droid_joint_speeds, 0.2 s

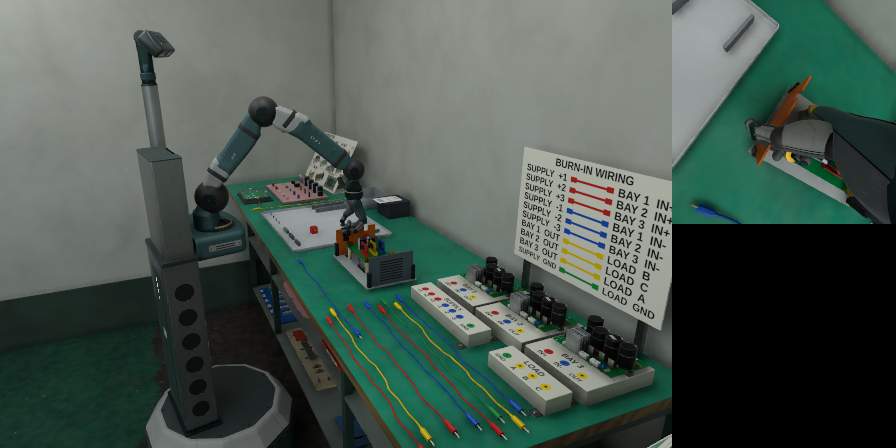R joints 26 29 102 49 -8, 471 -192 903, -57 19 -80, 75 -25 -60, 0, tips 76 46 106, 20 42 118, 5 35 74. Torso joints 581. Base. Camera -385 -1646 1527, 46 82 -33, 87 -50 -3

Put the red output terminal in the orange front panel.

[-0.03, -0.14, -0.04, 0.18, 0.03, 1.00, -0.014, 0.009, 0.001, 0.000, 0.000, 0.000, 0.000, 0.000, 0.000, 0.000, 0.000, 0.000, 0.00]
